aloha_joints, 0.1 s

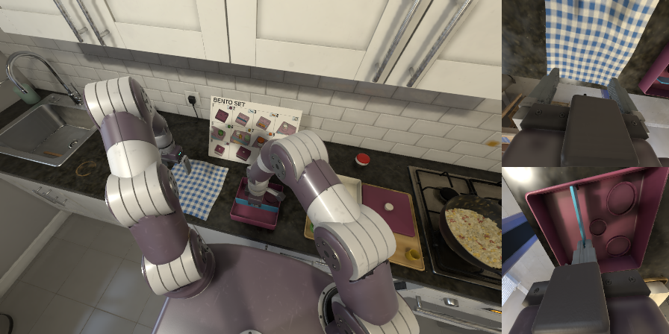R joints -42 45 21 90 0 23 -48, 372 88 69, 1 0 -100, 100 0 1, 2. L joints 35 32 17 97 0 34 -35, 394 426 167, 0 0 -100, 0 -100 0, 94. Torso joints 872. Base. Camera 13 21 828, 57 14 -81, 25 -97 0
[0.616, 0.560, 0.300, 1.685, 0.000, 0.597, -0.617, 1.00, -0.726, 0.792, 0.370, 1.567, -0.008, 0.404, -0.835, 0.03, 0.872, 0.000, 0.000, 0.000]

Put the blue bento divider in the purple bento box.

[0.616, 0.560, 0.300, 1.685, 0.000, 0.597, -0.616, 1.00, -0.725, 0.806, 0.373, 1.558, -0.008, 0.396, -0.836, 0.00, 0.872, 0.000, 0.000, 0.000]
